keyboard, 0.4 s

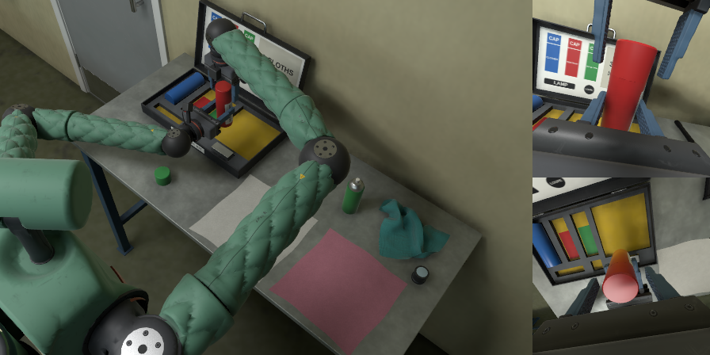R -94 1058 1149, 0 100 1, 76 1 -65, 80. L -96 1124 1149, 64 0 77, 77 0 -64, 51. Base. Camera 1317, 3 79 61, 100 -3 0

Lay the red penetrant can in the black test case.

R> r13 L> x8
